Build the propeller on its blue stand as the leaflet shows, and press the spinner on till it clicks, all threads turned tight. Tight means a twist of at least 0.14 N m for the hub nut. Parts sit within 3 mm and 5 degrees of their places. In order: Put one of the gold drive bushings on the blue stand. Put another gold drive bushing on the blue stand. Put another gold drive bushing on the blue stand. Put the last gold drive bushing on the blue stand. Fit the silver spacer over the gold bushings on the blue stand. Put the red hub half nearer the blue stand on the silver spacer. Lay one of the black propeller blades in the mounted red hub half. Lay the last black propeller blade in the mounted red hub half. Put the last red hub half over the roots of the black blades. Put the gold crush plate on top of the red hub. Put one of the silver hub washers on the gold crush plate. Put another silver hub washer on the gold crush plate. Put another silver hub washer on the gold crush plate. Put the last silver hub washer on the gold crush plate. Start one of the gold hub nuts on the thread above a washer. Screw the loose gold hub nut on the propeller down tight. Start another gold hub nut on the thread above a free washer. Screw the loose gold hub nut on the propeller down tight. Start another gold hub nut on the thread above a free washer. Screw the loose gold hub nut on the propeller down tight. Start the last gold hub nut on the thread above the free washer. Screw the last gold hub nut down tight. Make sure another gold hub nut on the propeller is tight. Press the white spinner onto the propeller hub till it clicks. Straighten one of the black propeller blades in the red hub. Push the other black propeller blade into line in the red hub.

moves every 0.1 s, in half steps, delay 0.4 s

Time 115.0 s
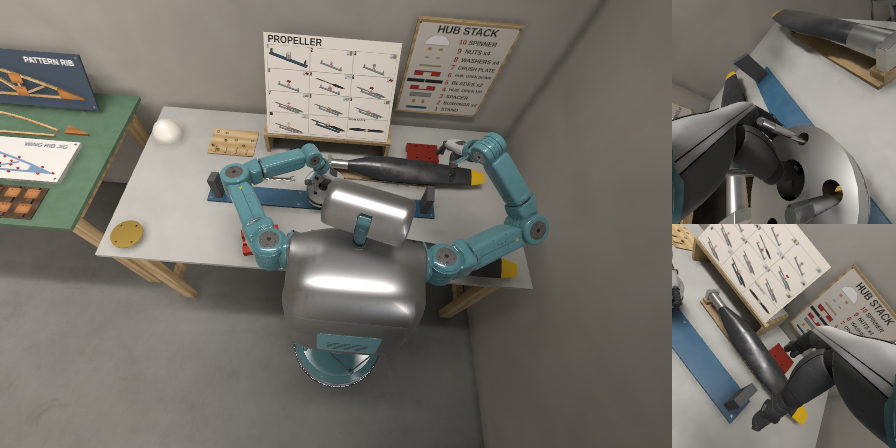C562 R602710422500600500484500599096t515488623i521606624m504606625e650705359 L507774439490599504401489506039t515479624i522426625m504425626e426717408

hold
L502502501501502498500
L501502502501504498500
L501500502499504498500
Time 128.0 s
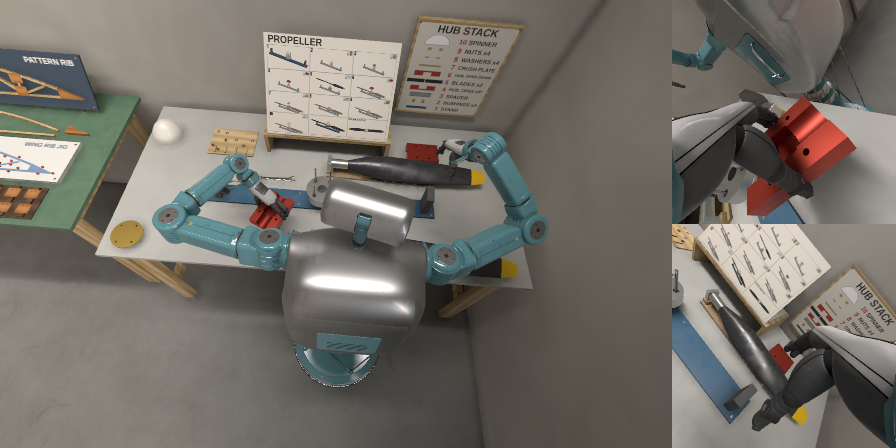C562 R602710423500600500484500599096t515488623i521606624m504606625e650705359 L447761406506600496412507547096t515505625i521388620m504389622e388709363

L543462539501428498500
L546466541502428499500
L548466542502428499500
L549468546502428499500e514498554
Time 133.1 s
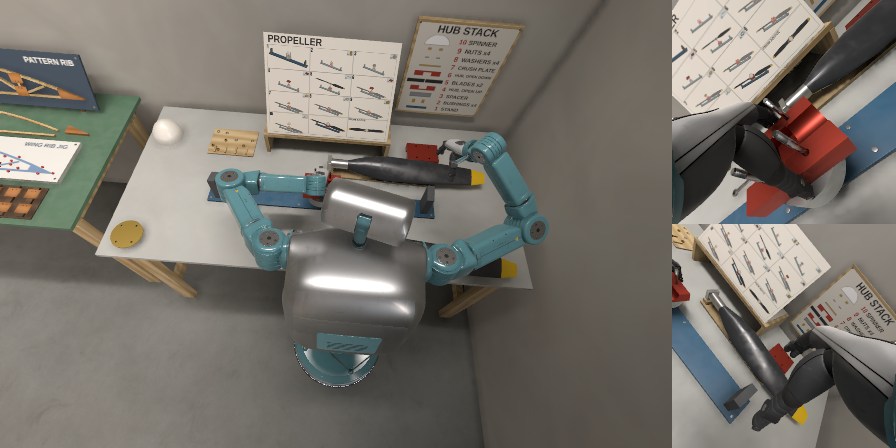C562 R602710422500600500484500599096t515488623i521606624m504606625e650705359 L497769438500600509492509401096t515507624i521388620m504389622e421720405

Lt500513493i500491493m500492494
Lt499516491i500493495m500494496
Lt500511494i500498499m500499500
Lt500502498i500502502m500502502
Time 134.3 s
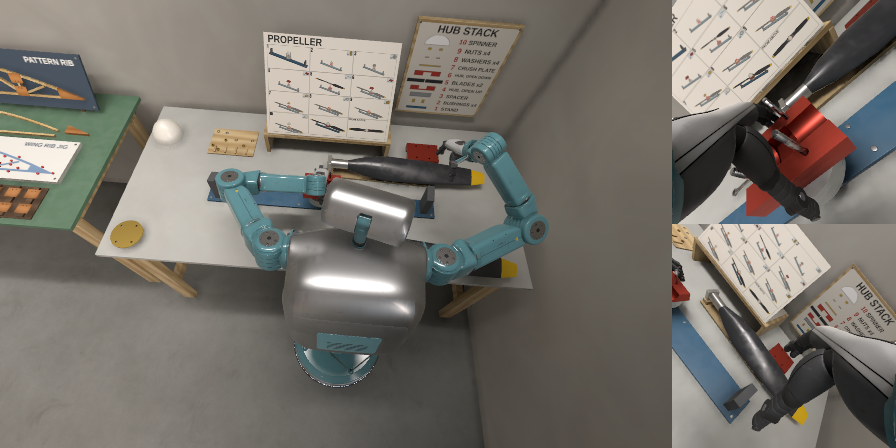C562 R602710422500600500484500599096t515488623i521606624m504606625e650705359 L497769438500600508492508401096t515523617i521382617m504384619e421720405

hold
Rt500499500i500502500
Rt500493497i500508496m500504498
Rt499486493i500515492m500513493
Rt500481488i500520487m500516489
Rt500483487i500519485m500516488
Rt502489490m500511491
Rt501494494m500508493
Rt498498497m500505496
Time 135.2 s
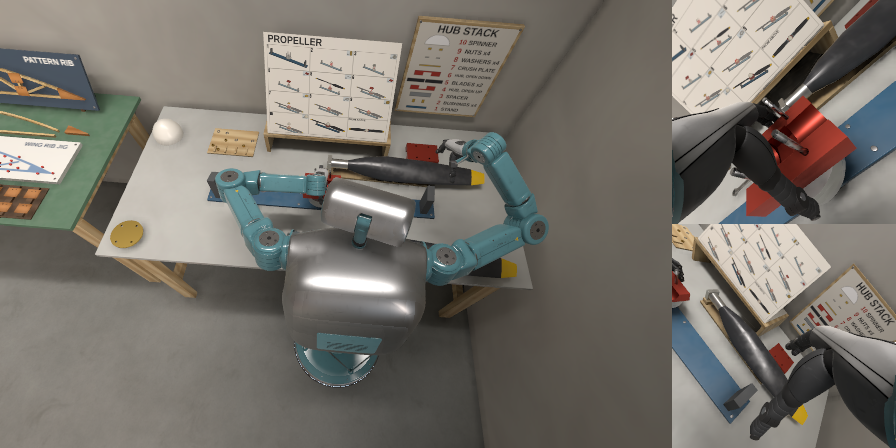C562 R602710422500600500484500599096t515481620i521610622m504611623e650705359 L497769438500600508492508401096t515523617i521384618m504384619e421720405

Rt499499499i500501499
R506508507t500505505i500494505m500493506 L500488500t500496502i500503503m500505504
R515522516502502499500t501511509i500488510m500488510 L500466500t500491505i500509506m500511506
R528540529504504501500t500511509i500488510m500488510 L500442500t500490505i500511506m500512505
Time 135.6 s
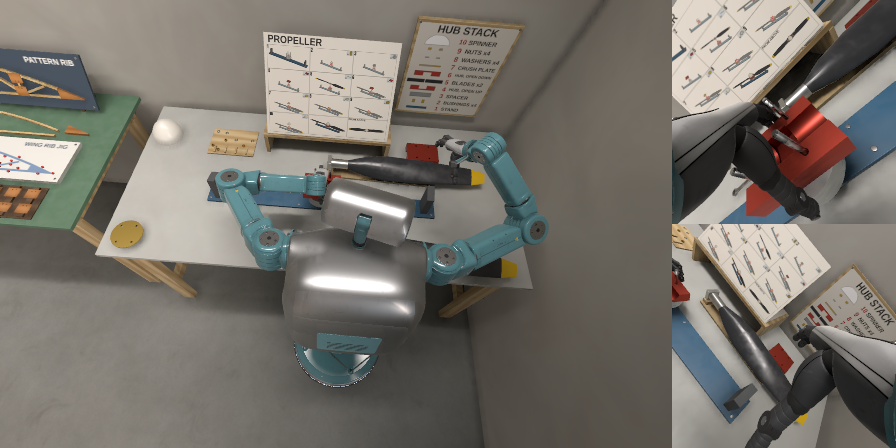C562 R602710422500600500484500599096t516464607i521629608m504629609e650705359 L497769438500600508492508401096t515523617i521384618m504384619e421720405

R540556542507506502500t500510507i500492506m500495504 L500424500t500492504i500514505m500504501e504456507
R549570552509508502500t500506504i500494504m500494504 L500414500t500492503i500512502m500496498e504448507
R555580559513510500500t500505502m500496502 L502410501t500491502i500508501
R559586564515512500500t500501500i500494502m500496501 L510422512t500491501i500506500
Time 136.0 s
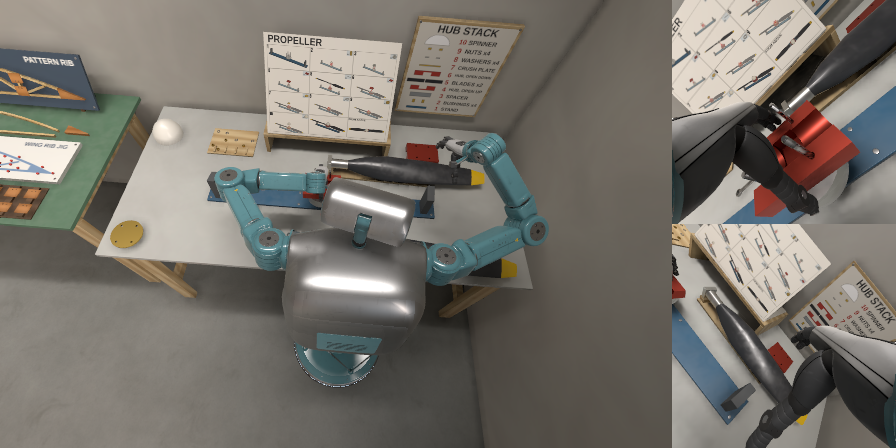C562 R604714425500600501484499599096t515470613i521622614m504622616e650706358 L497764438500600508492508401096t515517620i521389622m504391624e421719405

R559586564515514502500t500494496i500499500m500499500 L523442528498500501500i501505500
R560586566517516501500t500498499 L542472548496500501500t500495500
R560586566518516499500t500505502i500499500m500499500 L558506566496502501500t500498500m500501500
R559586564516514499500t500517506i500491503m500495501 L566536580496502499500t500489501i500507501m501505502e567512528
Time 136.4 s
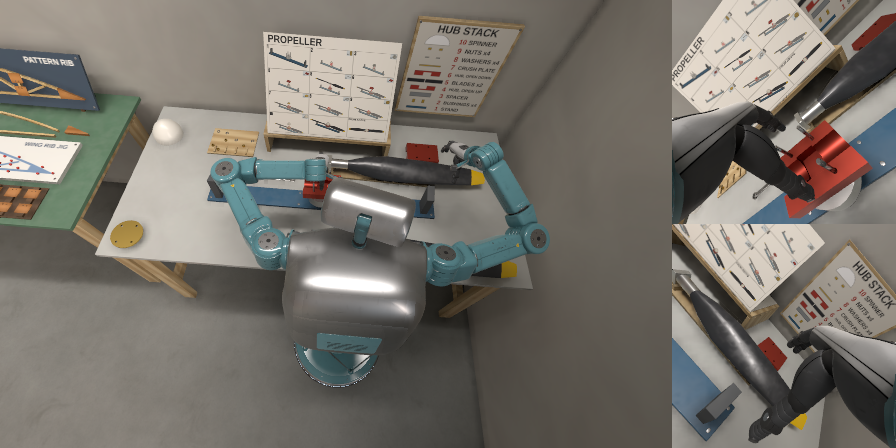C562 R615729437499600508491492599096t515479618i521614619m504615620e652711352 L497745439500600509492509401095t515506624i521403625m504390623e422709407

R557586564515512500500t500501500i500501500m500500501 L570556585496502499500t500497500i500501500m500502501e572522524
R555582563514512498500t500502501i500500501m500499501 L570566585498502499500m500506502e577530521
R551576558512510498500t500509503i500495502m500497501 L569574584498502499500i500497500m500510502e584534516
R541564546510508499500t500496499i500503499m500501500 L565578578498502499500m500510501e587534511
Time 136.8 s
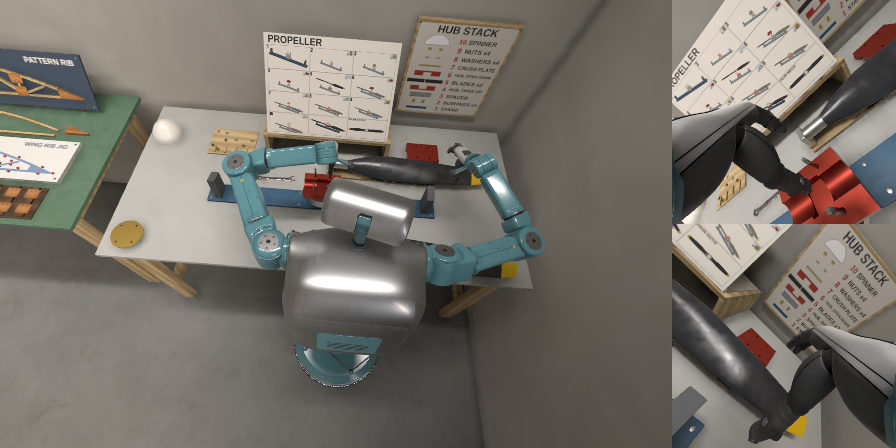C562 R628748451500598519502481598096t515480618i521612620m504614620e652717351 L507742450499600505491505401087t515501624i522408625m504390623e431706411

R531546534 L560572574m500511500
R519526521504502499500m500504499 L550562560500502500500t500491500i499506500m500501500
R507508510i500502499 L536546543t500480500i499513500m500503501
R501502502 L520528525t500502500i500499500m500503500
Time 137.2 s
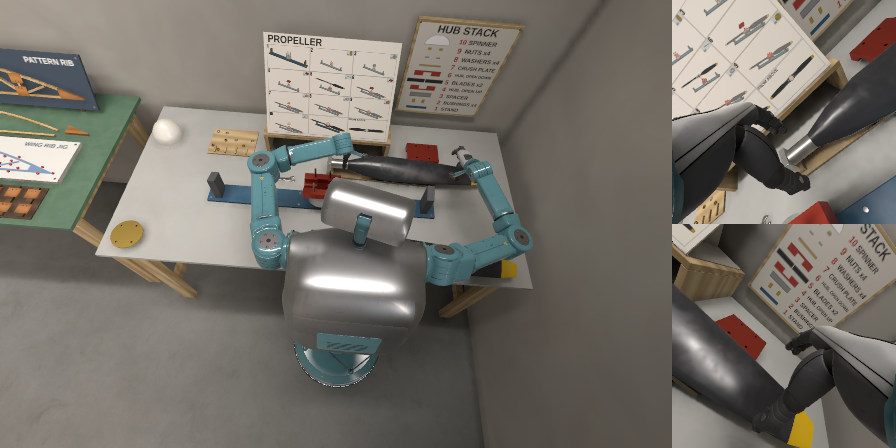C562 R639764464502596527509473596096t515489622i521607622m504611622e649725355 L522756468500600501490501400079t515497624i521409625m504399625e448711416

L507514510
hold
Lm500501500
hold
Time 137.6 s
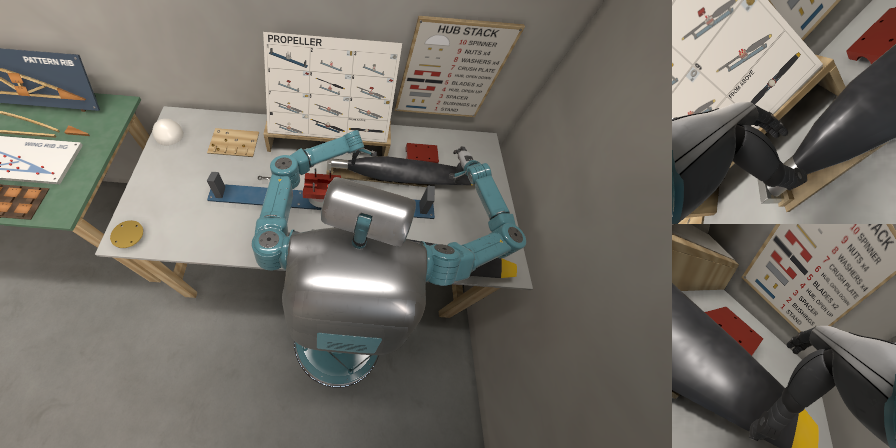C562 R643769468503596529510471595096t515480619i521614620m504614621e646728359 L531767480499600499489499401060t515486625i521417626m504404626e465716416

R500508500 L500508500
R500522500 L501522502
R500536500 L501536502
R500546500 L501546502
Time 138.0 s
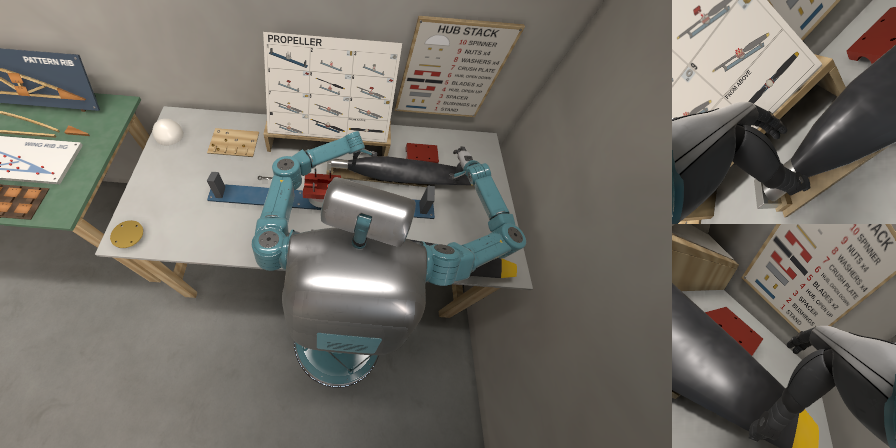C562 R642769468503596529510470595096t515479618i521614620m504615621e646728359 L532769480500600500489500401074t515498624i521409626m504408625e467717416

R500548500 L500550500
R500546500 L500546500
R500538500 L500538500499500498500
R500528500 L498530501
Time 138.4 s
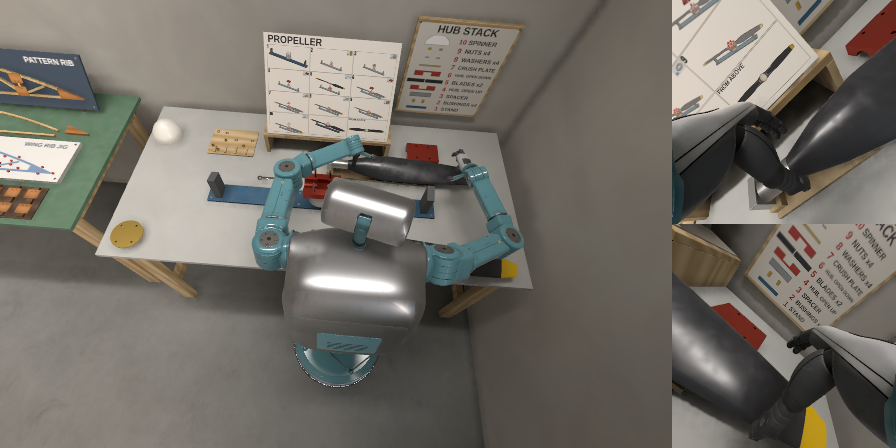C562 R642775468503596529510471595096t515479618i521614620m504615621e646730359 L532774481500600500489500401074t515498624i521409626m504408625e468720416

R499518498e499500502 L498518501
hold
hold
hold
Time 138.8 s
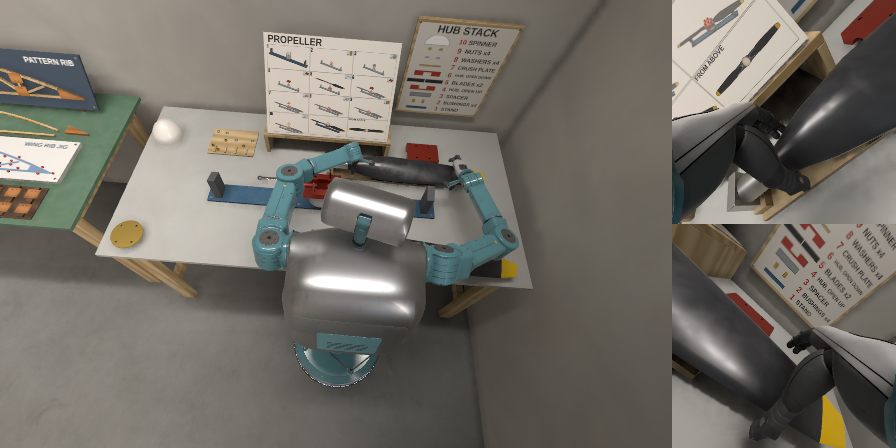C562 R642784468503596529510471595096t515479618i521614620m504615621e644734359 L532783481500600500489500401074t515498624i521409626m504408625e469725414

Rt500504502i500497502m500497502 Lt500497500i500502500m500503500
Rt500506503i500495503m500495503 Lt500495500i500504500m500505500
Ri500494503m500495503 Lm500505500
Rt500504502i500494503m500494502 L500500500t500495500i500504500m500505500
Rt500503502i500495503m500495502 Lt500496500i500504500m500505500
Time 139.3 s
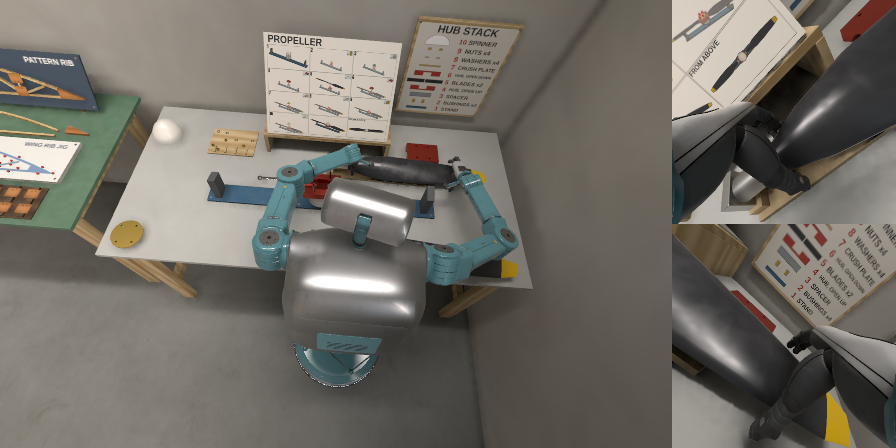C562 R642785468503596529510470595096t515479618i521614620m504615621e644734360 L532785481500600500489500401074t515498624i521409626m504408625e469726414

Rt500503502i500496502m500495502 Lt500496500i500504500m500505500
Rt500504502i500495502m500496501 Lt500496500i500504500m500505500
Rt500505502i500495501m500495500 Lt500496500i500504500m500505500
R501500502t500501501m500496500 Lt500496500i500505500m500505500
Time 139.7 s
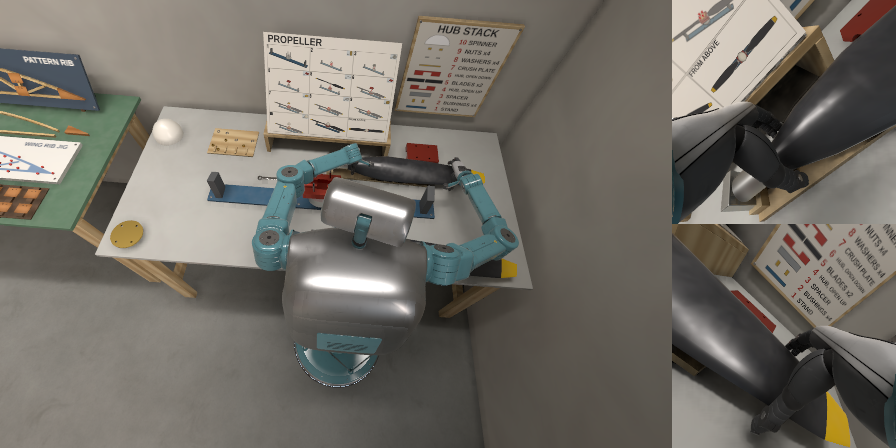C562 R642785468503596529510471595096t515485621i521608623m504609624e644734360 L532785481500600500489500401065t515493624i521413626m504413625e469726414

Ri500496500m500495500 Lt500496500i500505500m500505500
Ri500496500m500495500 Lt500496500i500505500m500505500
Ri500496500m500495500 Lt500501500i500505500m500505500
Ri500496500m500495500 Li500506500m500502500
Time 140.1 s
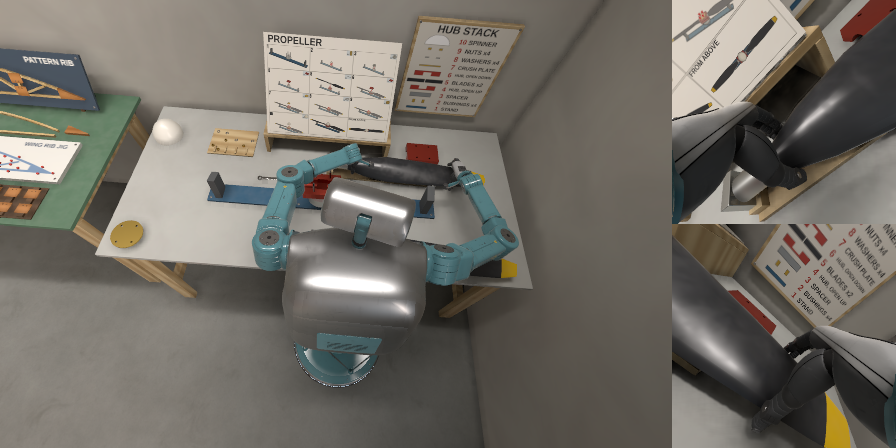C562 R642785468503596529510471595096t515487623i521602626m504603625e644734360 L532785481500600500489500401054t516488624i521418626m504420625e469726414

Ri500501500m500495500 Lt500494499i500504499m500502499
Rm500495500 Lt501478496i500511497m500506498
Rm500495500 Lt502465491i499519495m500510497
R500500500m500495500 Lt503463489i499521494m500512496
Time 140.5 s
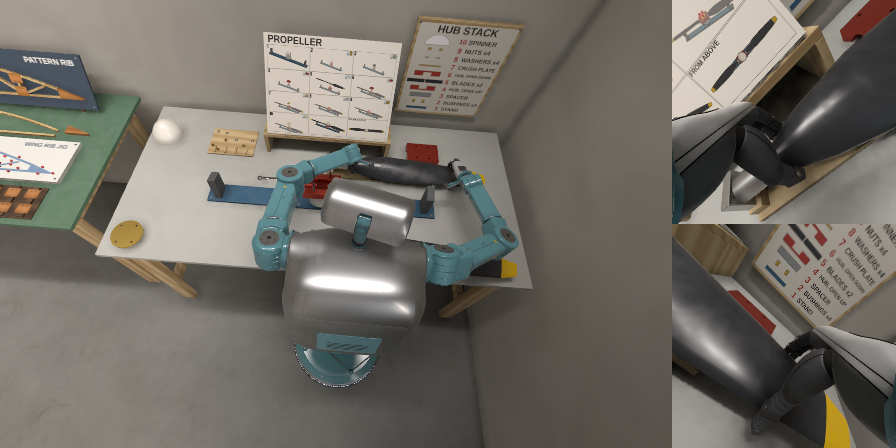C562 R642785468503596529510471595096t515485622i521596626m504596625e644734360 L532785481500600500489500401047t515487625i521424626m504425626e469726414

Rt500506502i500497500m500498500 Lt504463489i499523494m500513496
Rt500521505i500487502m500495500 Lm500514496
Rt501536504i500479501m500490499
Rt501540503i499477500m500488498 Lt504463489m501513496
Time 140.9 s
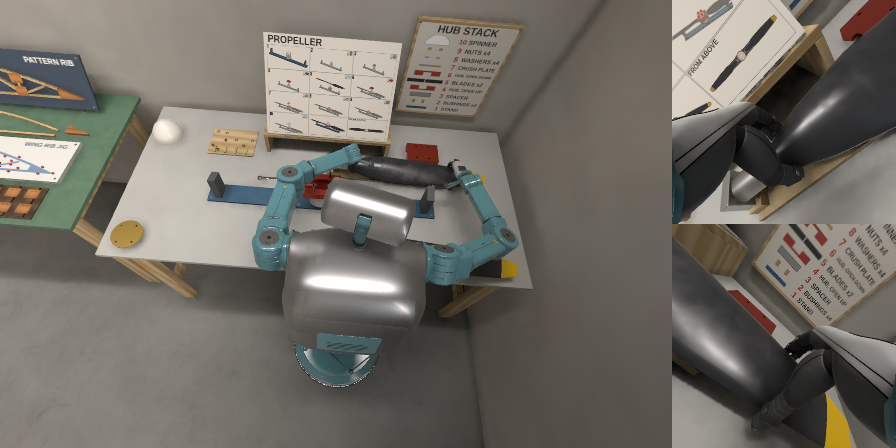C562 R642786468503596529510471595093t515486622i521597626m504591625e644734360 L532785480500600500489500401043t515484624i521426625m504426625e469726414

Rt501539503i499476500m500487498
hold
hold
hold
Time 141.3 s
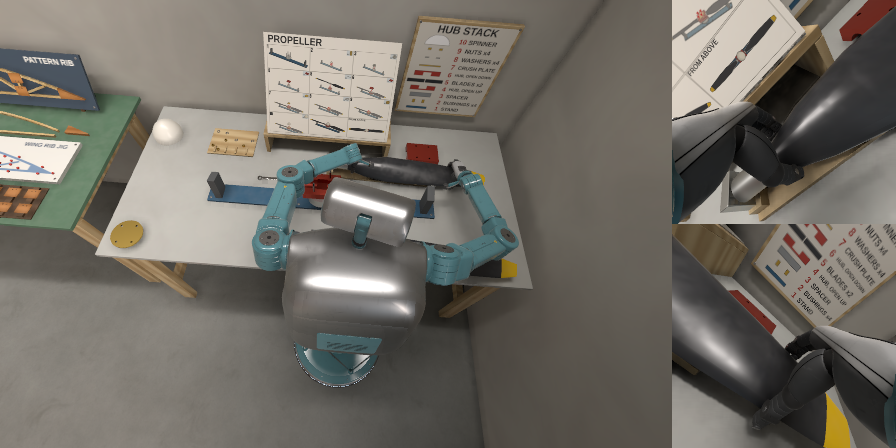C562 R642785468503596529510471595088t515489623i521595626m504590625e644734360 L532785480500600500489500401041t515484624i521428625m504427625e469726414

hold
hold
L501498502
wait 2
R501482502 L500480500
R501464502 L500462500e492476509
R500444500 L501442502
R499430496499502498500 L499426498
R499416496 L501414496
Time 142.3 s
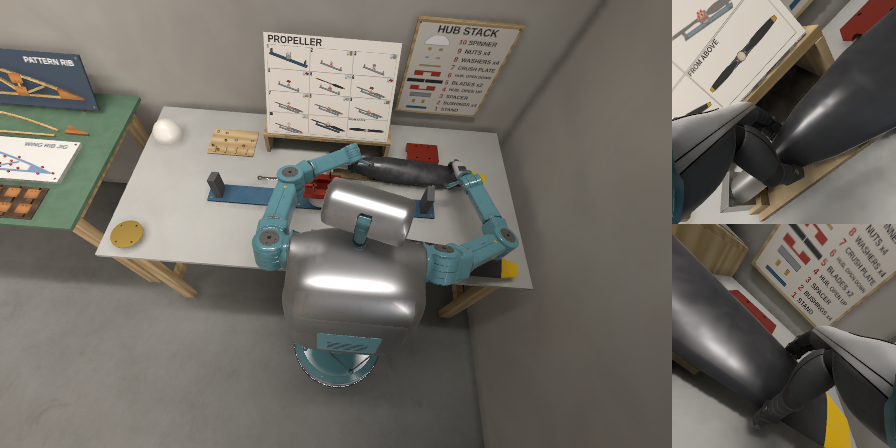C562 R642786468503596529510471595086t515490624i521594626m504588625e644734360 L532785481500600500489500401041t515484624i521428625m504428625e469726414

R500408494500500500500 L500408494t505462488i500521494
R497408484 L497406484
R496410472 L496406472e479452506
R493412456 L494410458e472452504
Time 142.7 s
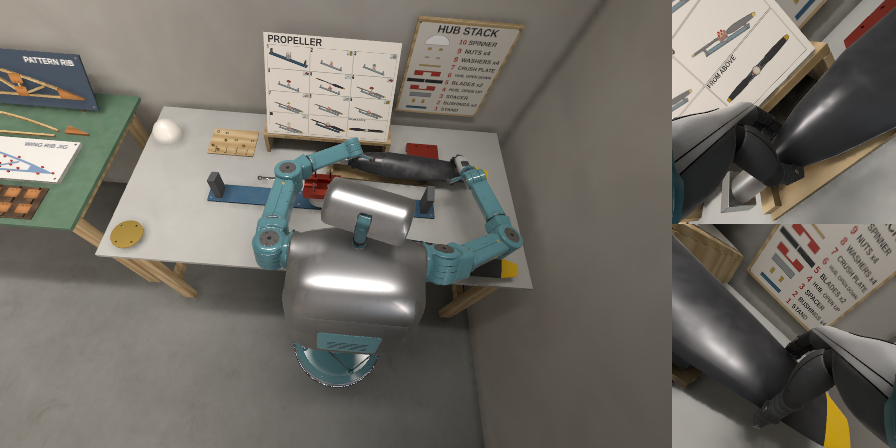C562 R642776468503596529511471595086t515490624i521594626m504588625e646730359 L532775481500600500489500401041t515484624i521428625m504428625e467720416

R492416446 L492416446e471458502
R489432435 L491430430e466466500
R488450424 L488446418e466474500
R487472416498498501500t502537503m500489499 L487470408500498500500e468488499
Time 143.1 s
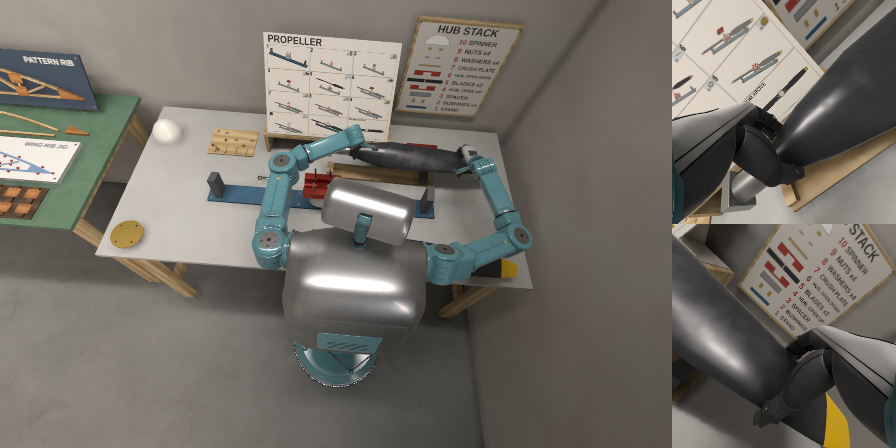C562 R642757465504596529511471595086t515490624i521594626m504588625e649723356 L531756478500600500489500401041t515484624i522428625m504428625e464712417

R487492414498496501500 L486490406e472498498
R487502416 L487502408498496501500e479502498
R487506422498498501500 L489504414e485502498
R490506438 L489504430e496502499
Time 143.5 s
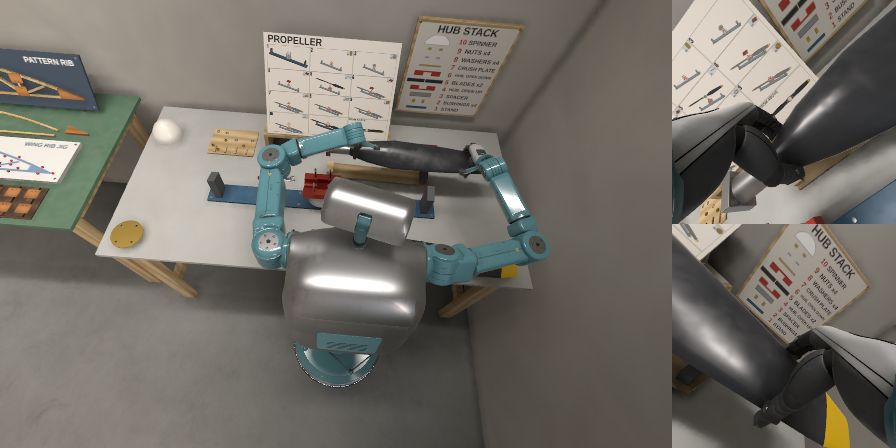C562 R640743452504595530511470595086t514490624i521594626m504588625e654715344 L529742464500600500489500401041t515484624i522428625m505428625e456704417

R493502456498498501500 L494502452500498500500e500502500
R495502476 L496500474
hold
hold
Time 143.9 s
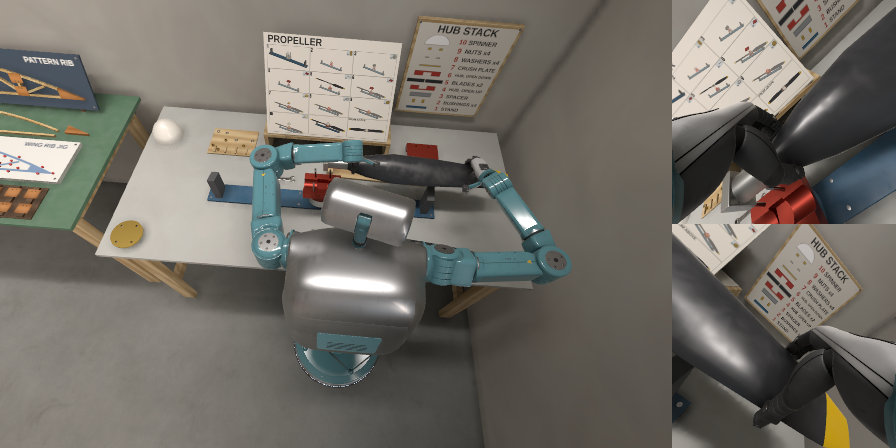C562 R638743434503595530509470595086t515490624i521594626m504589625e656703327 L527742444500600500491500400041t515484624i522428625m505428625e451705417

hold
Rt502536503
hold
L501496498
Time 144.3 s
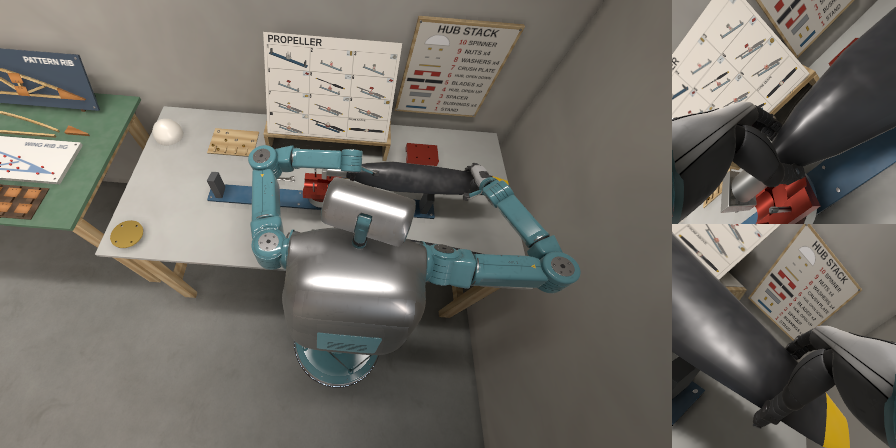C562 R637743428503596529508471595086t515490624i521594626m504589625e655699321 L526742438500600500492500400041t515484624i522428625m505428625e450705417

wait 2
L501494498
hold
R498498501 L501498498500500500500
R497508505496500499500 L500512500496500499500
R496522507493498498500 L498526501494498500500
R495534506494498500500t504535503 L496536501496498499500t505462488
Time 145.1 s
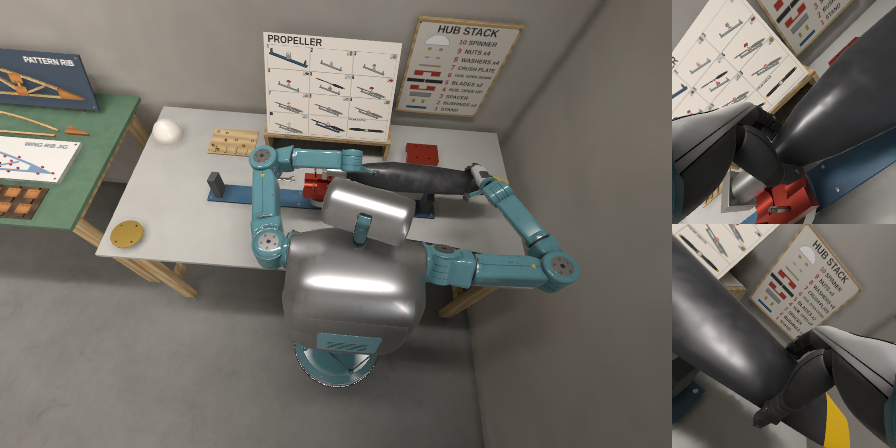C562 R637743428503596529508471595086t514490624i520594626m504589625e655699321 L526743437500600500492500400041t515484624i522428625m505428625e451705417

R499538502 L500538500
R498540499 L499538498
R498538499 L499536498
R498534499 L500532500e498514499
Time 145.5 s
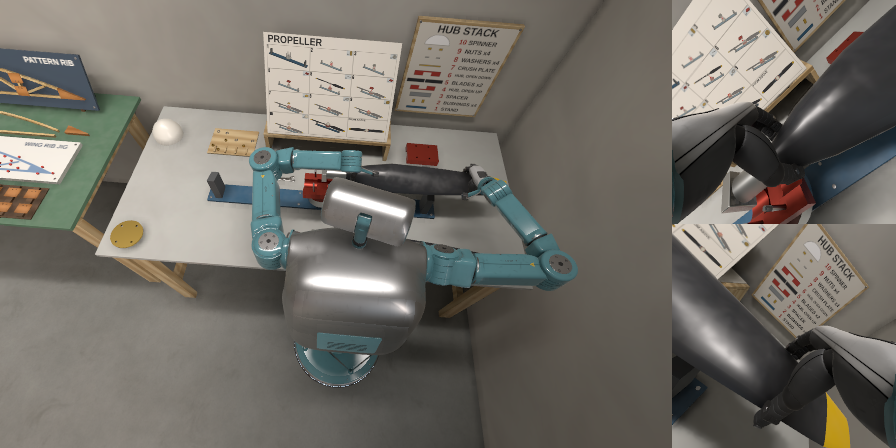C562 R637746429503596527507473596086t514490624i520594626m504589625e655701323 L525746437500600497492497400041t515484624i522428625m504428625e451707417

R498526499 L502524499e499508498
R498522499 L499518498e499508498
R499516498 L501514498e500508500
R498508499 L501506498e500504500
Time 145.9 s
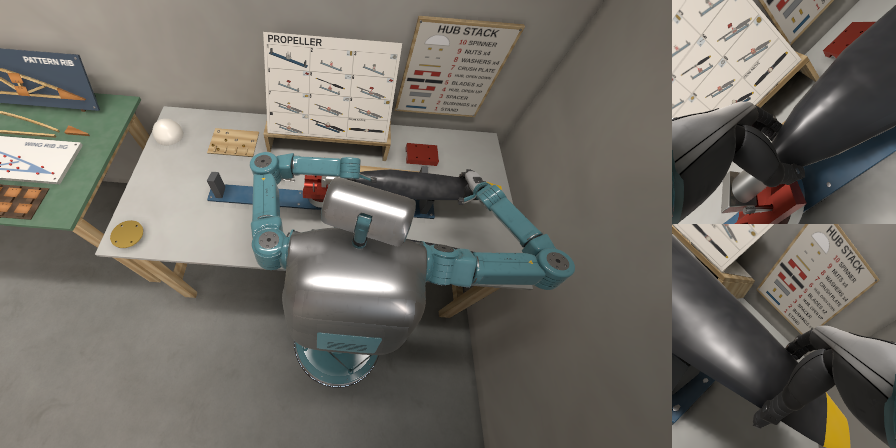C562 R636755430502597526507474596086t515490624i521594626m504588625e656703325 L525755438500600496493496400041t516484624i522428625m504428625e450713416

Le502500499
L499494498
hold
R498498499
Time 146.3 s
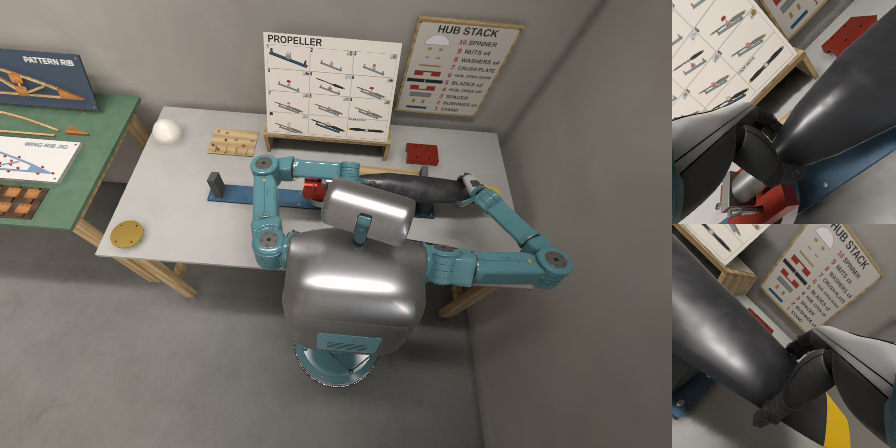C562 R637761430502597526507474596086t515490624i521594626m504588625e656704326 L525761438501600496493496400041t516484624i522428625m504427625e449715416

R499504498 L504502499
R501510498 L506508498
R504512499 L506510498
R504510499 L506506498
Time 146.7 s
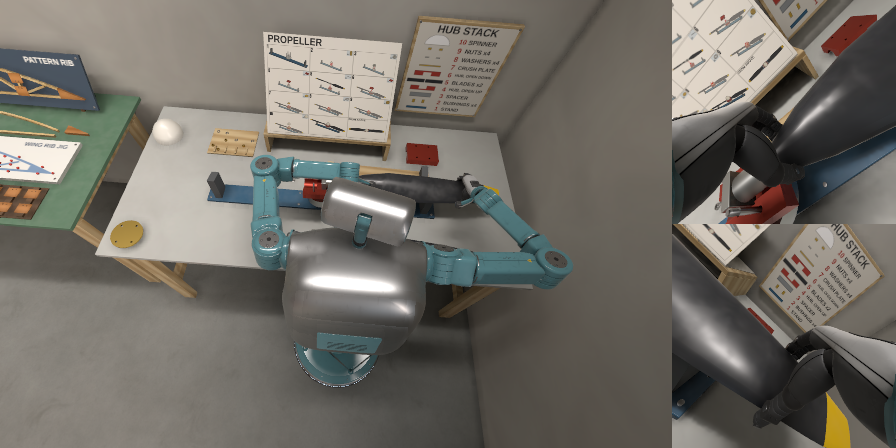C562 R636761430503597526507474596086t515490624i520594626m504588625e656704326 L525761438501600496493496400041t516484624i522428625m504428625e449716416

R501508498 L504506499
R501508498 L503504497
Rt503534504m500489500 L503502497
hold
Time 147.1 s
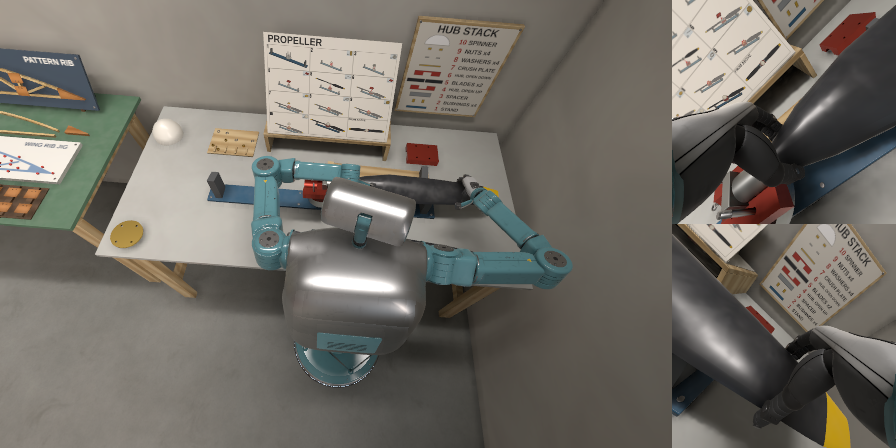C562 R637764430502597526506474596086t515490624i521594626m504588625e656705326 L526764438501600496493496400041t516484624i522428625m504428625e450717416

hold
L504494499
hold
Lt506462488m500512497
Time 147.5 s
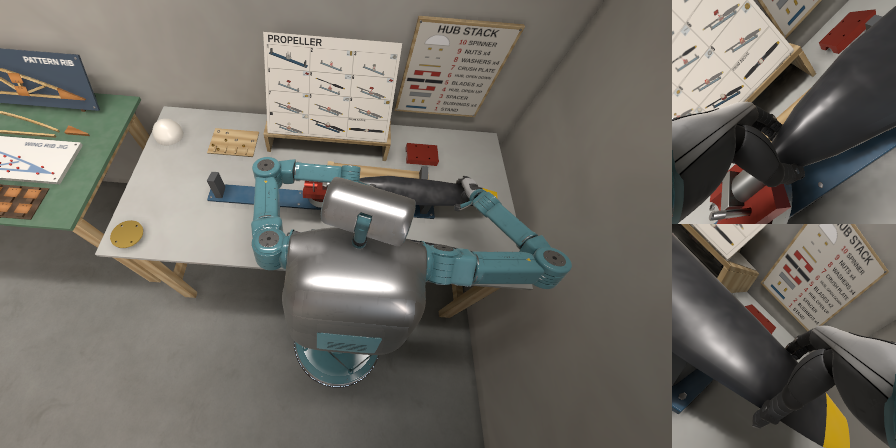C562 R637766430502597526506474596086t515490623i521593626m504588626e656705327 L526766438500600496493496400041t515484624i522428625m504428625e450718416

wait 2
R501496498
R501496498500502500500
hold
Rt502534504i499477500m500490499
R500498500t501517504i499488501m500495500 L504500499t503480496i499511498m500506498
Rt500501500i500500501m500499500 Lt500499500i500501500m500501500
R502498499t500499500i500501500m500501500 Lt500501500i500499500m500499500
Rt500499499i500502500m500502500 L501498498t501501500i500498500m500498500
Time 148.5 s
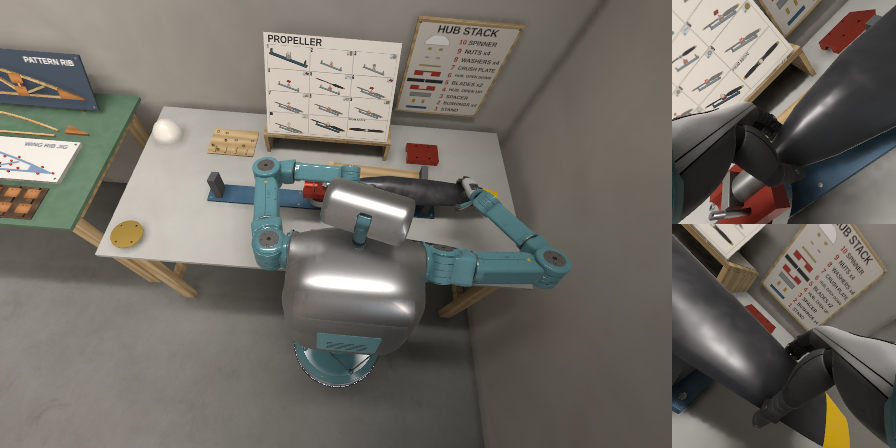C562 R637765429503597526507474596086t515489623i521593626m504588626e656705326 L526766438500600496493496400041t515484624i522428625m504428625e450718416

Rt500498499i500502500m500503500 Lt501501500i500498500m500498500
Rt500499499i500503500m500503500 Lt501502500i500498500m500497500
Rt500492495i500511497m500513499 Lt501506500i500492500m500491500
Rt501489493i500515495m500523496 L500500500t500509500i500484500m500486500
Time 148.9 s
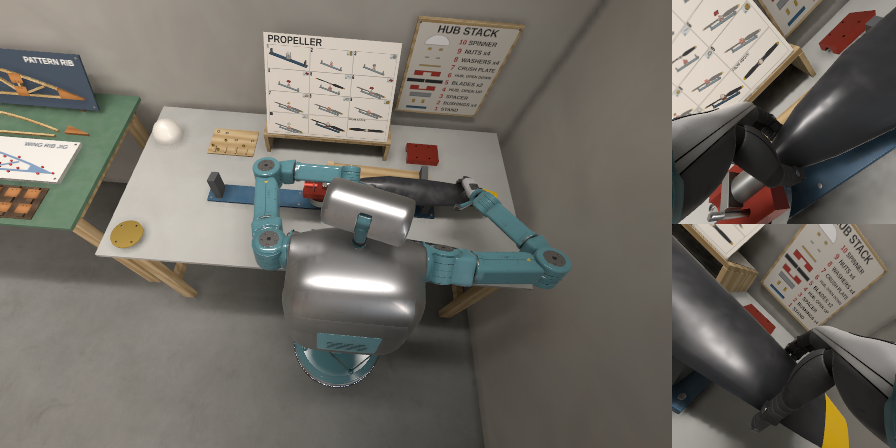C562 R637765429503597525507474596090t515486623i521595626m504588626e656705327 L526766438501600497493497400045t514486624i521427625m504427625e451718416

Rt497490494m500520495 Lt500508500
Rt500496498i500507497m500511496 Li500494500
Rt500501500 Lt500501500
Rt501503502
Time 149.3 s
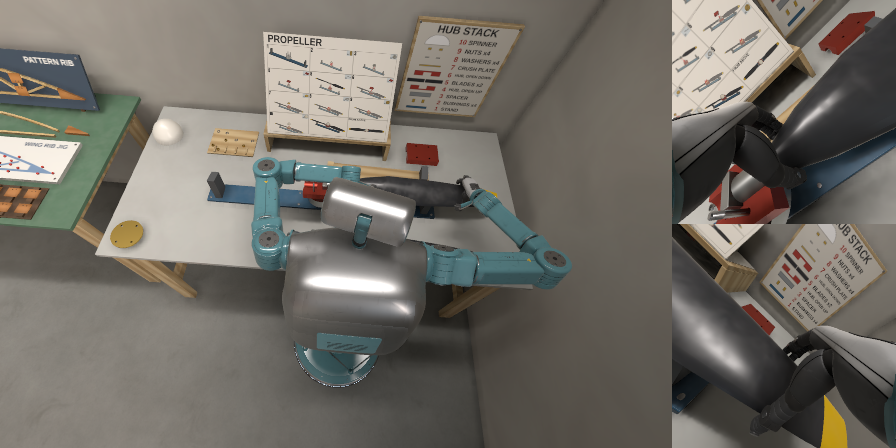C562 R638765429503597526507474596096t516481619i521603625m504598626e656705327 L527766437501600497493497400055t516490624i521420625m504420626e451718416

Rt498504502
Rt499504502
Rt502503502
Rt501502501
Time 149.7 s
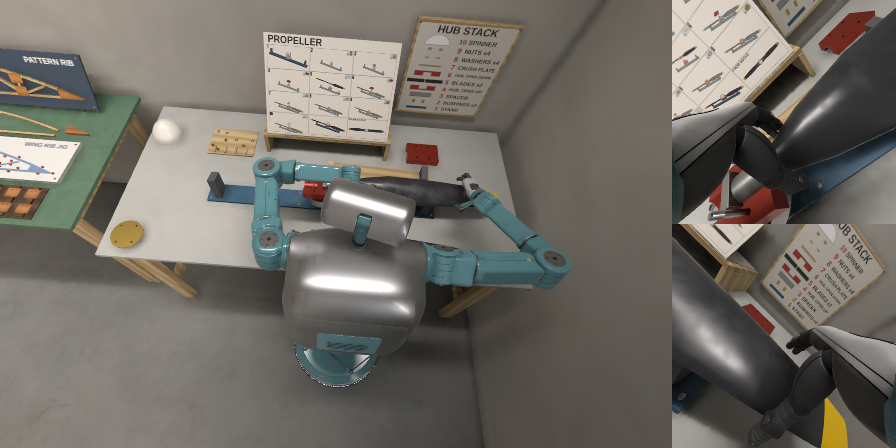C562 R638765429503597525507474596096t515476616i521612621m504614621e656705327 L527766437501600497493497400071t515496624i521410625m504411626e451718416

hold
hold
hold
hold
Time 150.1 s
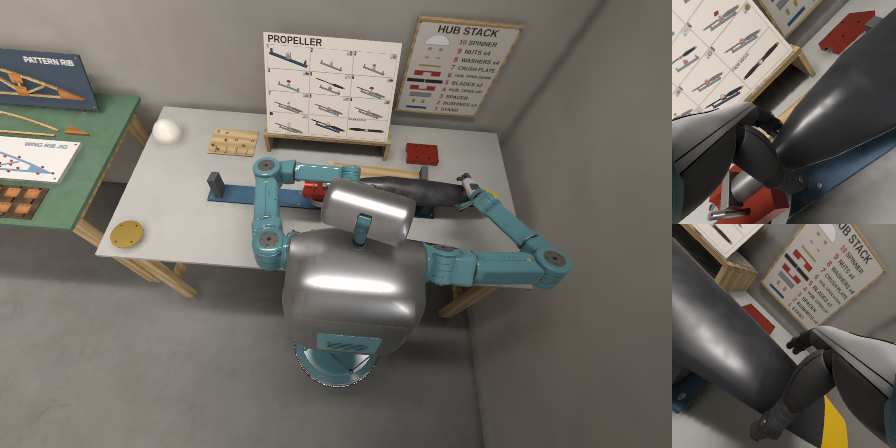C562 R638765429503597525507474596096t515480619i521613621m504614621e656705327 L527766437501600497493497400070t515496624i521410625m504411626e451718416

hold
L499500502
hold
L500500500
hold
R500496500 L500496500
R500480500 L500478500
R500460500 L500456500
R498440499 L500436500e502460506
R498430499 L500424500e504452505
